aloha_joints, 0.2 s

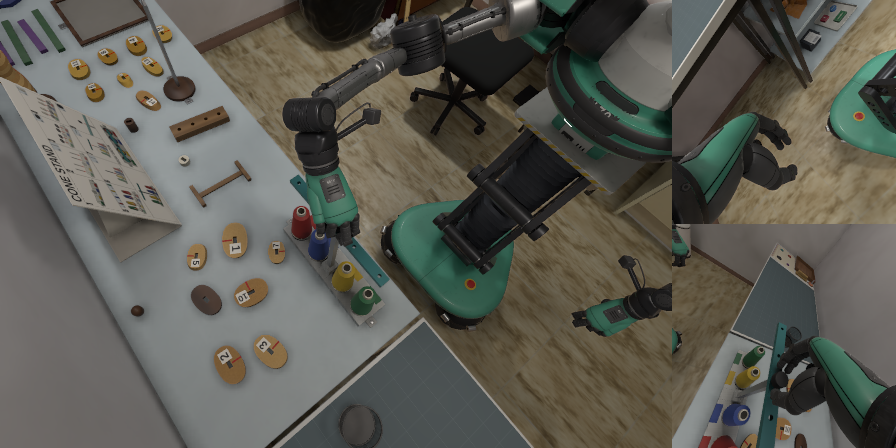R joints 74 24 -45 52 84 -87 -57, 614 -153 1059, -1 1 -100, 24 97 0, 32, tips 15 23 124, 24 70 126, 6 70 125, -10 40 66, -22 40 59. L joints -36 93 -41 120 164 23 -87, 118 364 716, -33 8 -94, -91 24 33, 30, tips 15 -24 124, 24 -69 125, 7 -69 126, -10 -40 66, -22 -39 59. Torso joints 329. Base. Camera 835 40 1698, -31 -28 -91, -78 62 7
[-0.629, 1.630, -0.710, 2.086, 2.854, 0.409, -1.514, 0.32, 0.015, -0.024, 0.124, 0.024, -0.069, 0.125, 0.007, -0.069, 0.126, -0.010, -0.040, 0.066, -0.022, -0.039, 0.059, 1.287, 0.422, -0.782, 0.910, 1.473, -1.511, -0.991, 0.33, 0.015, 0.023, 0.124, 0.024, 0.070, 0.126, 0.006, 0.070, 0.125, -0.010, 0.040, 0.066, -0.022, 0.040, 0.059, 0.329, 0.000, 0.000, 0.000]

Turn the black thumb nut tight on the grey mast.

[-0.629, 1.630, -0.710, 2.086, 2.855, 0.409, -1.514, 0.32, 0.015, -0.024, 0.124, 0.024, -0.069, 0.125, 0.007, -0.069, 0.125, -0.010, -0.040, 0.066, -0.022, -0.039, 0.059, 1.283, 0.426, -0.782, 0.920, 1.468, -1.503, -0.974, 0.28, 0.015, 0.026, 0.124, 0.024, 0.065, 0.126, 0.006, 0.066, 0.125, -0.010, 0.041, 0.066, -0.021, 0.039, 0.060, 0.329, 0.000, 0.000, 0.000]
